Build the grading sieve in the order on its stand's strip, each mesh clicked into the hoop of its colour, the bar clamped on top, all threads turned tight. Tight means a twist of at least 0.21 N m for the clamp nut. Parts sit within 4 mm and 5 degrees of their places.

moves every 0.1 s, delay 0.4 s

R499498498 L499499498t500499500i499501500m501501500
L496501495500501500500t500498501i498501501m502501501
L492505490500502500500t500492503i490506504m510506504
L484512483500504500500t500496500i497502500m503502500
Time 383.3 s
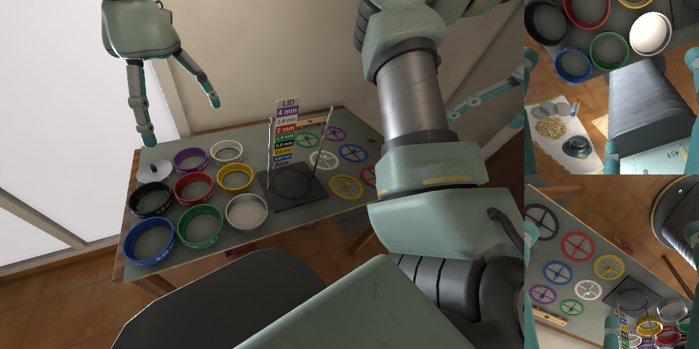C547 R614553330500600500411500454142t500418647i571541647m429541647e547509340 L459542330500600500589500546142t500582647i571459647m429459647e416499275 E473547

L477519475500505500500t500495501i493504502m507504502
L469525468500507500500t500487502i482510503m518510503
L463529462500508500500t500500499i499500500m501500500
R500499499 L460532459500510500500t500493501i490506501m510506501
L459534457500510500500t500508497i511494496m489494496
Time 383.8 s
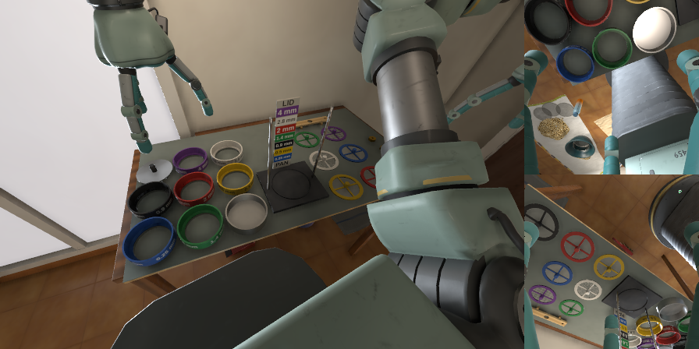C547 R614553330500600500411500454142t500418647i571541647m429541647e546509340 L457544327500600500590500544134t500576648i565463649m435463649e412499274 E473547

L459534457500510500500
L459534457500510500500
L458534457500510500500i505497498m495497498
L458535456499510500500
L458534457499510500500
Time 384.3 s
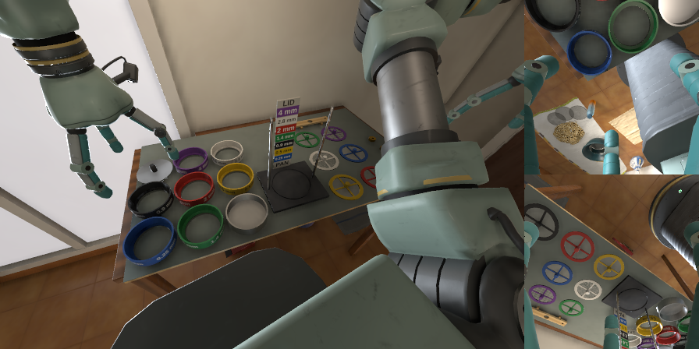C547 R614553330500600500411500454142t500418647i571541647m429541647e547509340 L442557313500600500595500533117t500570649i556468650m444468650e392507264 E473547

L459534457499511500500
L459534457500511500500
L459534457500510500500
L459535457500510500500
L459534457500510500500
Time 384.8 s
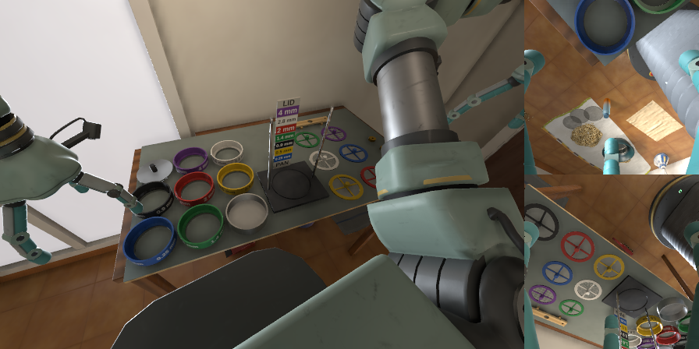C547 R614553330500600500411500454142t500418647i571541647m429541647e547509340 L425572295500600500598500518138t500577646i566462647m434462647e374518246 E473547

L459534457500510500500
L459534457500510500500
L459534457499510500500
L460534458499510500500
L463533462500509501500
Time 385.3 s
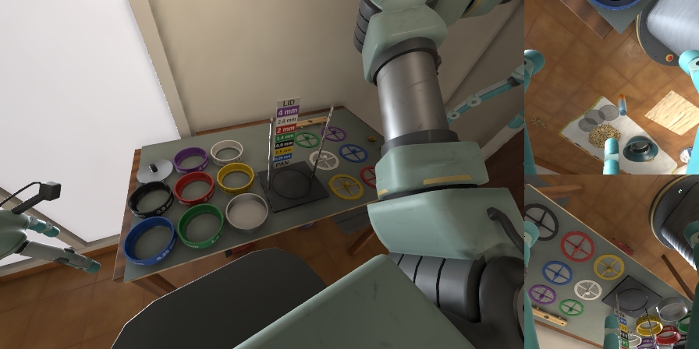C547 R614553330500600500411500454142t500418647i571541647m429541647e547509340 L406588275500600500600500501138t500577646i567462646m433462646e363530223 E473547

L469531467500508501500
L477527475500506501500
L486522484
L493514492
L498507497
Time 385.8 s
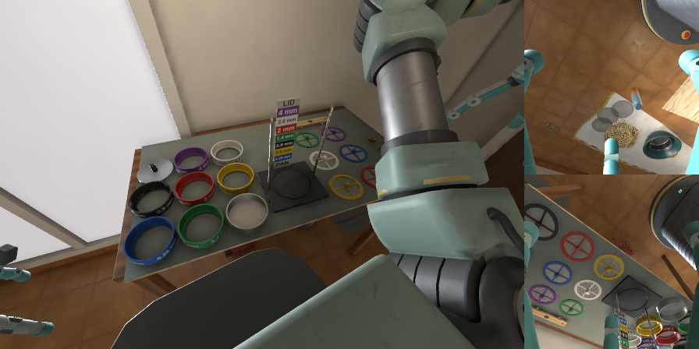C546 R614553330500600500411500454142t500418647i571541647m429541647e547509340 L389603259501600500599500487138t500577646i567462646m433462646e361542196 E473547

L500502499500500500500
hold
hold
hold
hold
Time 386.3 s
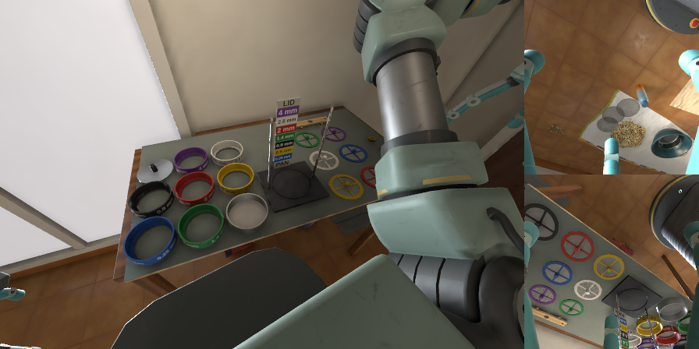C546 R614553330500600500411500454142t500418647i571541647m429541647e547509341 L384611253500600500599500483138t500577646i567462646m433462646e362548186 E473547

L501498499
L501497499
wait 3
B500499499
B501496490
B501490475
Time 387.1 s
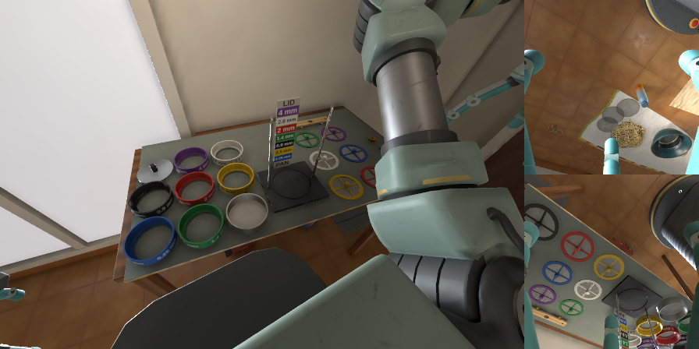C547 R614553330500600500411500454142t500418647i571541647m429541647e547509340 L384611253500600500599500483138t500577646i567462646m433462646e362548186 E473547

B502484458
B502478445
B502475436
B502473432
B503473432
B502475436
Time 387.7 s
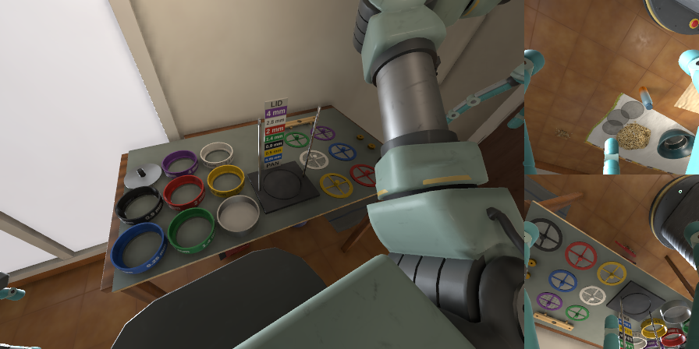C546 R614552331501600500411501454142t500418647i571541647m429541647e552509341 L384611253501600500599499483138t500577646i567462646m433462646e364548190 E473547

B502478445
B502483457
B501490473
hold
hold
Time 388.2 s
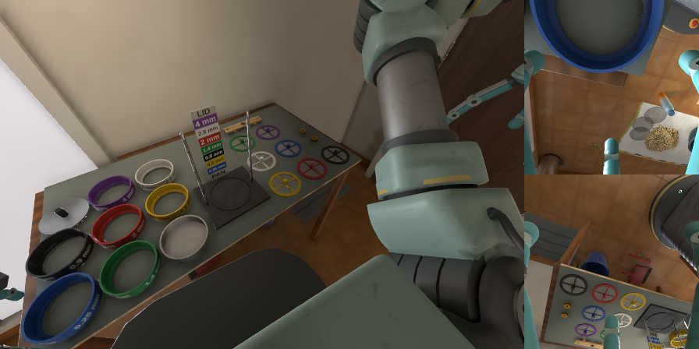C547 R614553330500600500411500454142t500418647i571541647m429541647e547509340 L384610253500600500599500483138t500577646i567462646m433462646e362548185 E473547

hold
hold
hold
hold
hold
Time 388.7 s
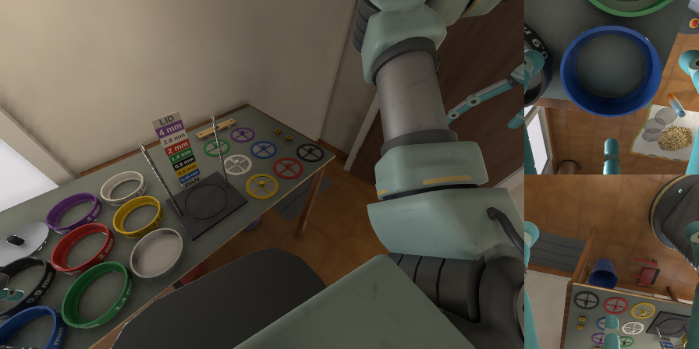C547 R614553330500600500411500454142t500418647i571541647m429541647e546509340 L383610253500600500599500483138t500577646i567462646m433462646e362548186 E473547

hold
hold
E503500
E521500
E549500
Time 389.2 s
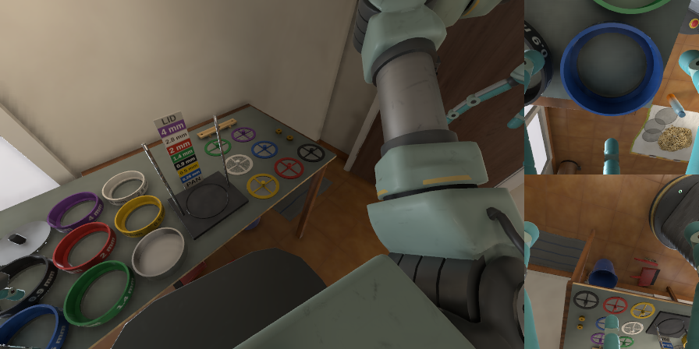C547 R614553330500600500411500454142t500418647i571541647m429541647e547509340 L384611253500600500599500483138t500577646i567462646m433462646e362548186 E473547

E575500
E585500
E572500
hold
hold
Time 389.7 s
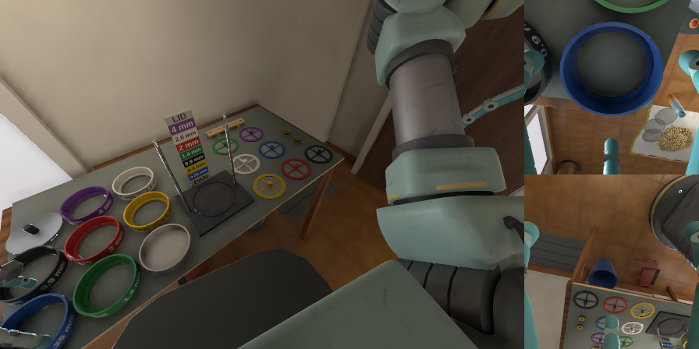C547 R621553322500600500408500461142t500418647i571541647m429541647e555509337 L386611262500600500597500476138t500577646i567462646m433462646e359548197 E477547

hold
hold
hold
hold
hold
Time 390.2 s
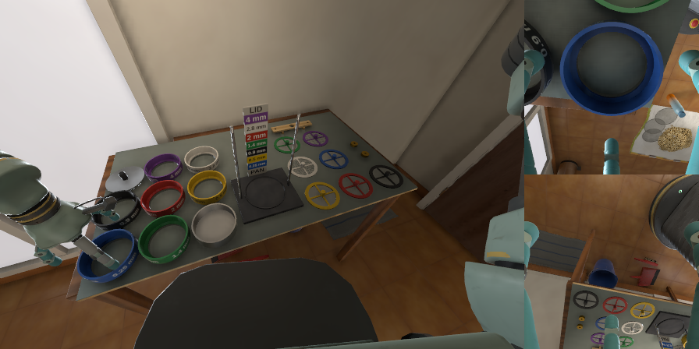C547 R644553278500600500400500493142t500418647i571541647m429541647e587509313 L402611297500600500584500446138t500577646i567462646m433462646e356548244 E496547

B499502497
B494512486
B488526471
B483537461
B483537460
B486529469
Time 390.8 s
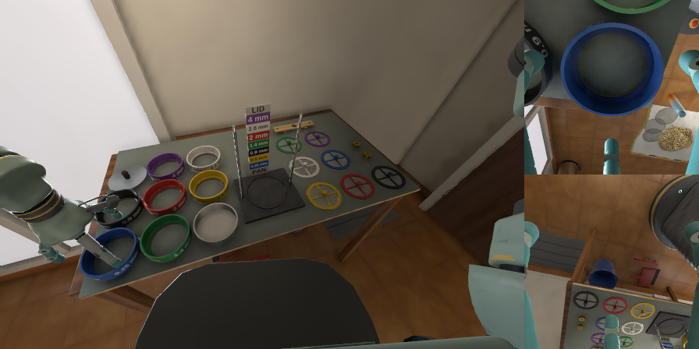C547 R644553277500600500400500494142t500418647i571541647m429541647e587509313 L402610298500600500584500445138t500577646i567462646m433462646e356548245 E497547

B493514485
hold
hold
hold
hold
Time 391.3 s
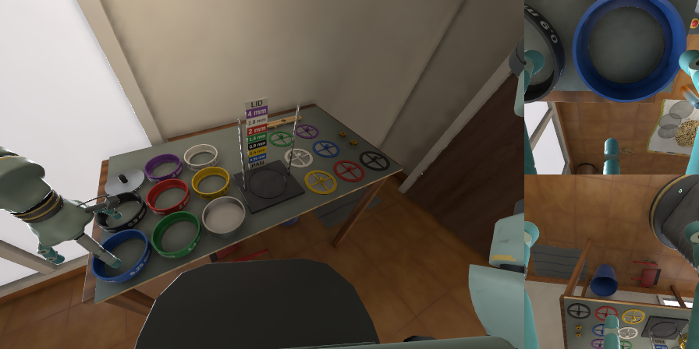C546 R645552277501600501400501494142t500418647i571541647m429541647e590509316 L403611299501600501584499445138t500577646i567462646m433462646e359548247 E497547

hold
hold
hold
hold
hold
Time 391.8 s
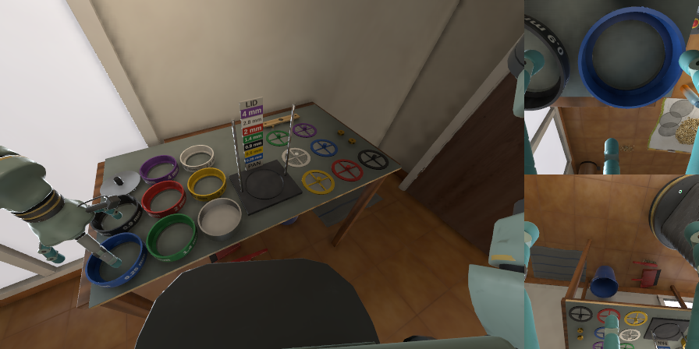C547 R644554276500600500400500494142t500418647i571541647m429541647e586509312 L402610298500600500584500445138t500577646i567462646m433462646e355548245 E497547

hold
hold
hold
L502494500
L506490501500501500500
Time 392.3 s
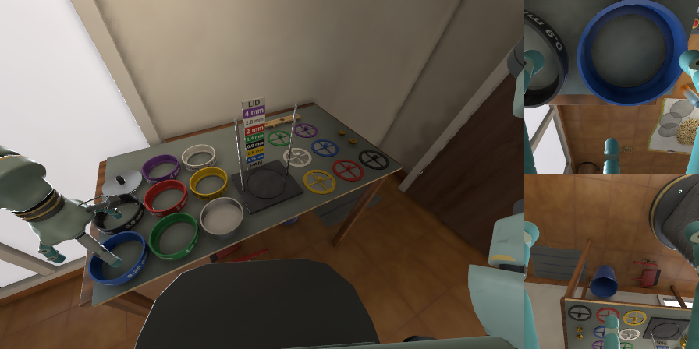C547 R644553277500600500400500494142t500418647i571541647m429541647e587509312 L402611298500600500584500445138t500577646i567462646m433462646e356548245 E497547

L515488504500503500500
L523490507500504500500
L533493511500506500500
L538497513500507500500
L537502512500507500500
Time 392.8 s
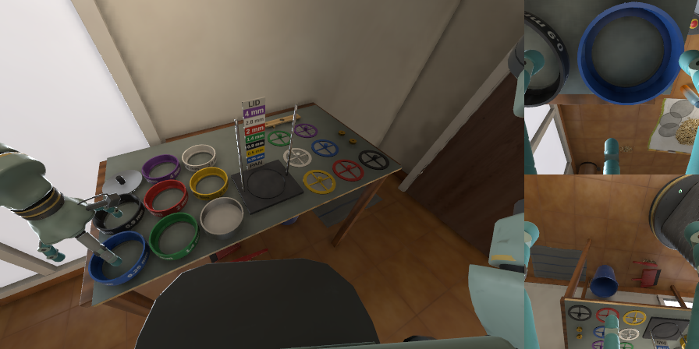C547 R644553277500600500400500494142t500418647i571541647m429541647e587509313 L404609298500600500583500445138t500577646i567462646m433462646e356547246 E497547

L532506510500506500500
L522508506
L513509503
L506507501
hold
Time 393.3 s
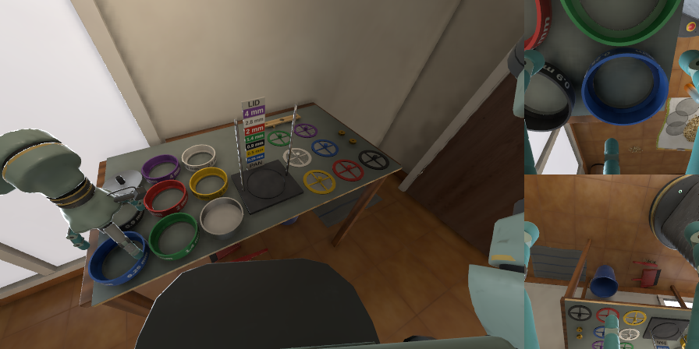C547 R644553277500600500400500494142t500418647i571541647m429541647e587509313 L417608303500600500578500438138t500577646i567462646m433462646e360543261 E497547

hold
hold
hold
B500501505
B502505518
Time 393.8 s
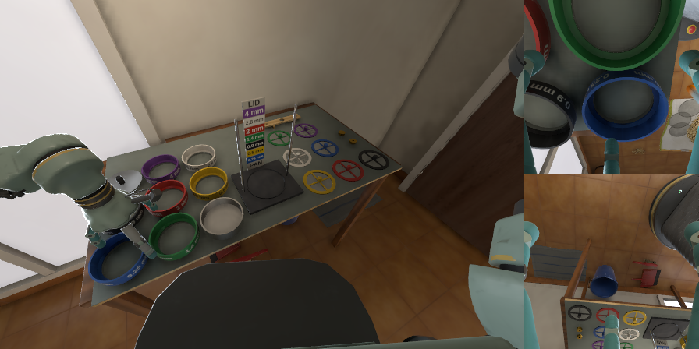C547 R644553276500600500400500494142t500418647i571541647m429541647e587509312 L422611305500600500577500436138t500577646i567462646m433462646e363544268 E497547

B503511536
B504516551
B505518559
B505518559
B504515552
B503511537
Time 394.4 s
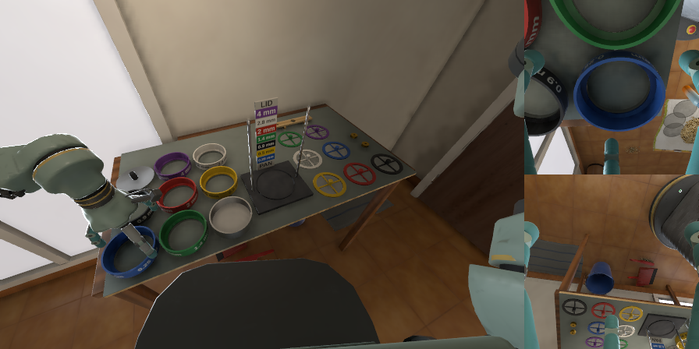C547 R644554277499600500400499494142t500418647i571541647m429541647e588509311 L421611305499600500577500436138t500577646i567462646m433462646e363544271 E497547

B501505518
hold
hold
hold
hold
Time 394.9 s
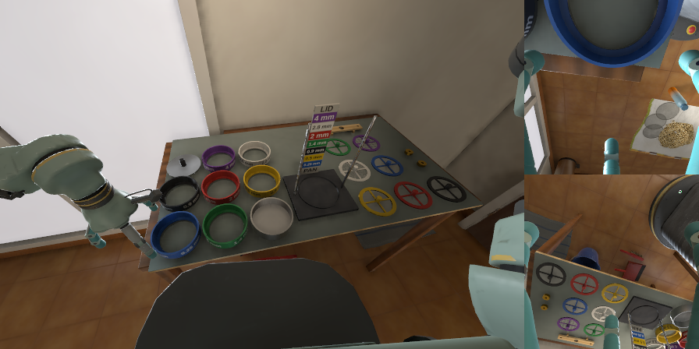C547 R645553276500600499400500494142t500418647i571541647m429541647e589509312 L422611305501600500577499436138t500577646i567462646m433462646e364544267 E497547

hold
hold
hold
hold
hold
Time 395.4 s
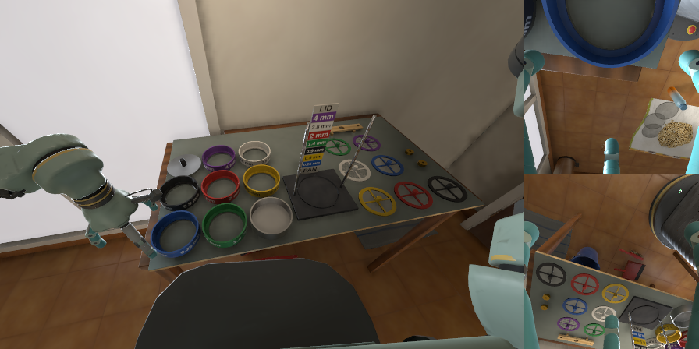C547 R644553277500600500400500494142t500418647i571541647m429541647e587509313 L422611305500600500577500436138t500577646i567462646m433462646e362544268 E497547

R500499498500501500500
R499497496499503500500
R497494493498507499500
R496490489496511498500
R494487485495516497500
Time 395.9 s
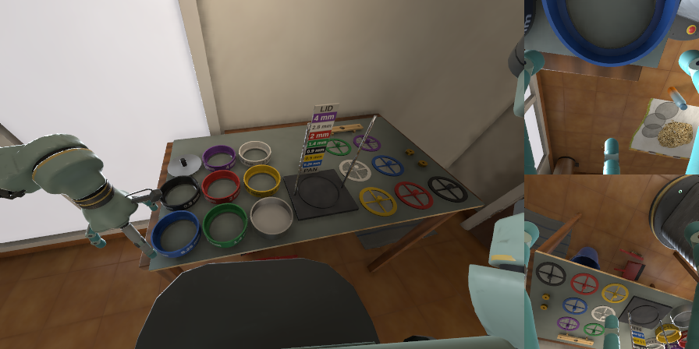C547 R644553277500600500400500494142t500418647i571541647m429541647e587509313 L422611305500600500577500436138t500577646i567462646m433462646e363544268 E497547

R491483481493521496500
R488480478492526495500
R485476476492531493500
R481472475491535492500e496508506
R477469474491540489500e495509507
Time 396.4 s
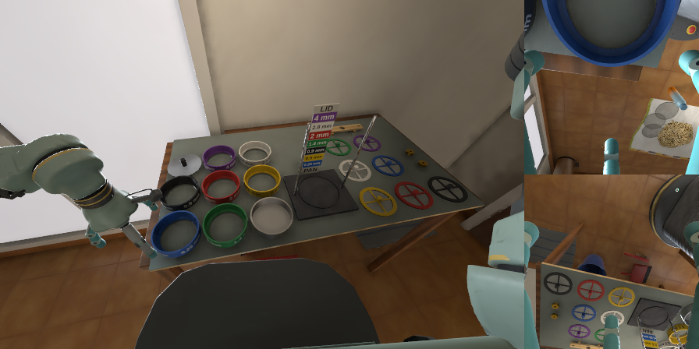C547 R643551274502600496400502505142t500418647i571541647m429541647e587510313 L422611305500600500577500436138t500577646i567462646m433462646e363544268 E497547

R472467475491544487500e494511508
R467465477491547484500e494514509
R462464480492550481500e493515509
R457464483492553478500e494516509
R452466487494556475500e493517510
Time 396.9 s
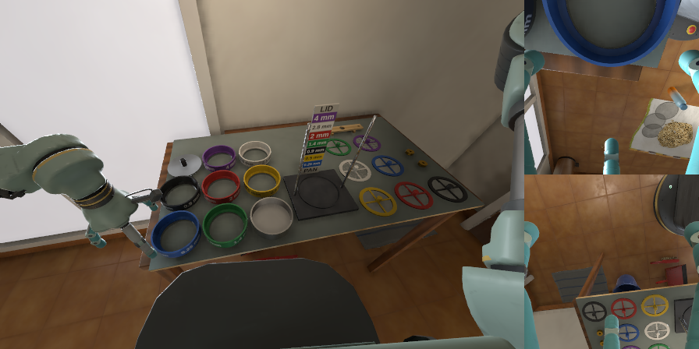C547 R636539262508598480417518553142t500418647i571541647m429541647e586513315 L422611305500600500577500436138t500577646i567462646m433462646e363544268 E497547

R447468491495558471500e492518510
R443472496497559467500e491519510
R440476501499559463500e490522511
R438482506501559460500e492523510
R437488510504558457500e491523510
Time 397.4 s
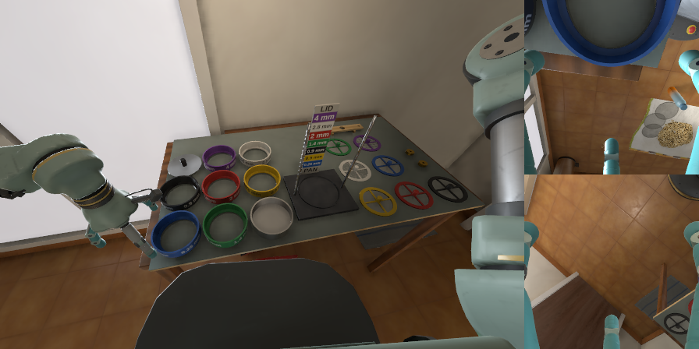C547 R621526255514592462476540588142t500418647i571541647m429541647e584519319 L422611305500600500577500436138t500577646i567462646m433462646e363544268 E497547

R436495512506557454500e491523509
R435501512508556454500e491521508
R431504510509556456500e492515506
R425506507511556460500e493504503
R419508505514558464500e494492500
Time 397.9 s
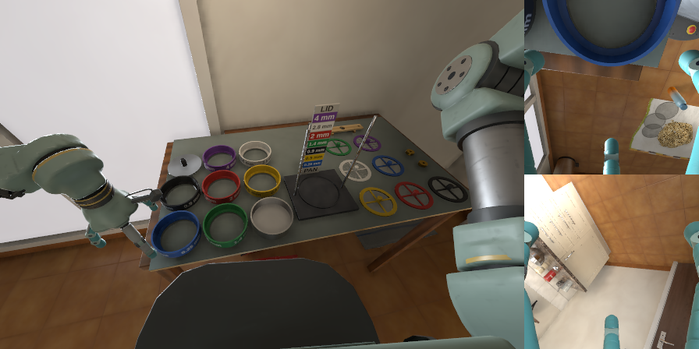C547 R596516255522581446569526567142t500418647i571541647m429541647e581527322 L422611305500600500577500436138t500577646i567462646m433462646e363544268 E497547

R416511507516559469500e496484497
R416516512518560472500e498480495
R420521520519559475500e499479494
R427526528519558477500e500479493
R436529535520556479500e502480493
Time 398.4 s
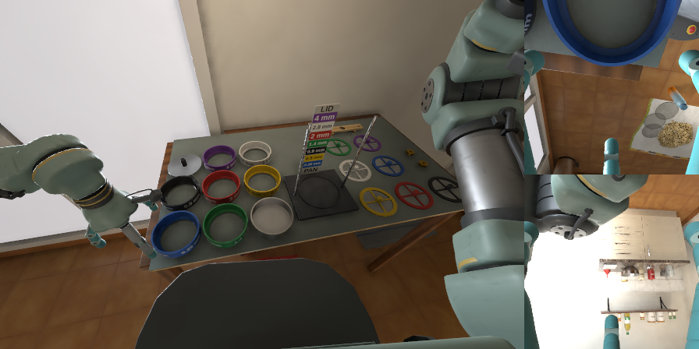C547 R562518260521574437590460484142t500418647i571541647m429541647e579531324 L422611305500600500577500436138t500577646i567462646m433462646e363544268 E497547

R445530540520554482500
R454530544520551484500
R463530546520548486500
R472528547519544487500
R479525547518541489500
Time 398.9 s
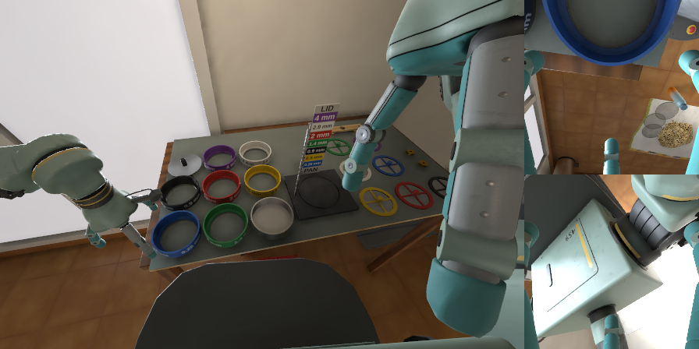C547 R529528271502586449527451417142t500418647i571541647m429541647e578522322 L422611305500600500577500436138t500577646i567462646m433462646e363544268 E497547

R486522545517537491500e505486492
R491519542516532493500
R496515538515528494500
R498512533513523495500
R500509527511519496500
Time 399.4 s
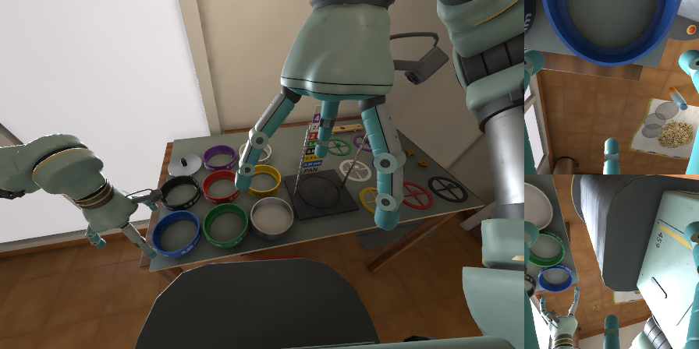C547 R515541291496597476459476412142t500418647i571541647m429541647e578516319 L422611305500600500577500436138t500577646i567462646m433462646e363544268 E497547

R501507521509515498500
R502504514506510499500e502495497
R502502508504506499500
hold
hold
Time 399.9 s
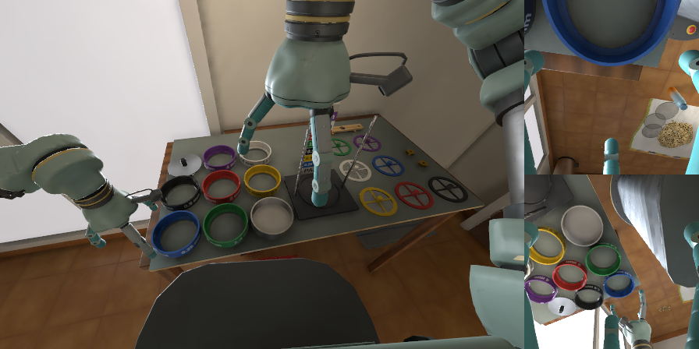C547 R512548307499600495428496431142t500418647i571541647m429541647e579511317 L422611305500600500577500436138t500577646i567462646m433462646e363544268 E497547

hold
hold
hold
hold
R502498497
hold
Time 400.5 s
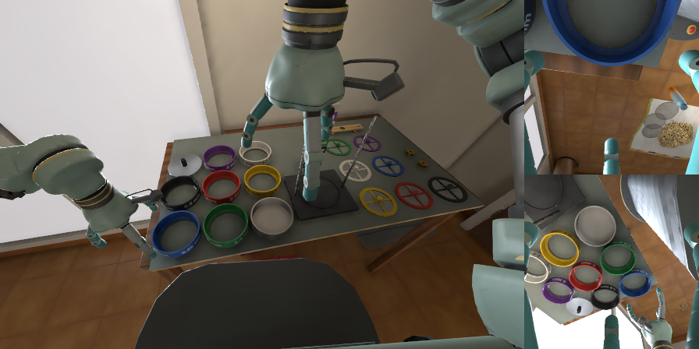C547 R513549310500600500423500436142t500418647i571541647m429541647e579510316 L422611305500600500577500436138t500577646i567462646m433462646e363544268 E497547

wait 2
R501507501t500502500i499499500m501499500 L503494500
R500515503t500502501i497498501m503498501 L507490501
R499528506t500510503i487492504m513492504 L515489504
R498538509t500503501i498499501m502499501 L524492507
R497549512t500509502i489494503m511494503 L533496511
R497557514t500498498i503502497m497502497 L539501513
